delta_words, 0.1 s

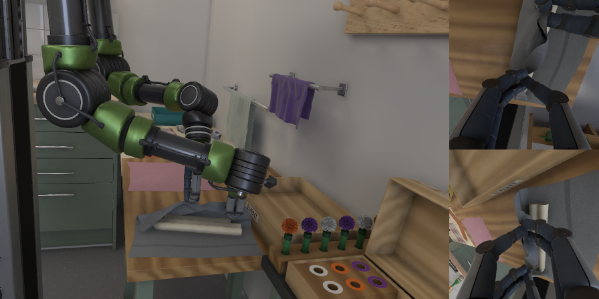R 58 377 808, -2 86 52, 3 52 -85, 0, tips 0 -5 142, 12 6 145, -12 7 145. L -43 362 805, -3 99 14, 20 14 -97, 0, tips 0 4 145, 12 -3 147, -12 -1 146. Camera 455, 3 28 96, 99 -10 0

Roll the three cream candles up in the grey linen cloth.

R near 3 tipaway 0t500509496i500491496m500491496 L right 0t500482490i500515492m500513493
